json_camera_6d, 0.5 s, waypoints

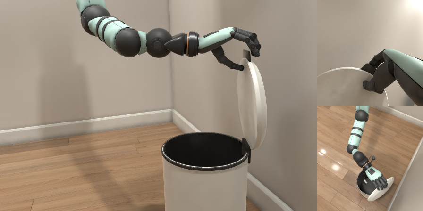R 233 -122 736, 77 62 11, 63 -73 -26, 36, tips 15 21 123, 23 70 124, 5 74 125, -13 70 122, -33 71 109. Base. Camera 688, -5 -96 -27
{"arm": {"position": [0.233, -0.122, 0.736], "rotation": [0.081, -0.273, 0.959, 0.627, -0.734, -0.262], "gripper": 0.036, "thumb": [0.015, 0.021, 0.123], "index": [0.023, 0.070, 0.124], "middle": [0.005, 0.074, 0.125], "ring": [-0.013, 0.070, 0.122], "little": [-0.033, 0.071, 0.109]}, "base": [0.000, 0.000, 0.000]}

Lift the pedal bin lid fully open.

{"arm": {"position": [0.262, -0.123, 0.734], "rotation": [0.080, -0.273, 0.959, 0.627, -0.734, -0.261], "gripper": 0.025, "thumb": [0.015, 0.027, 0.123], "index": [0.022, 0.065, 0.124], "middle": [0.005, 0.068, 0.124], "ring": [-0.013, 0.065, 0.122], "little": [-0.032, 0.066, 0.109]}, "base": [0.000, 0.000, 0.000]}
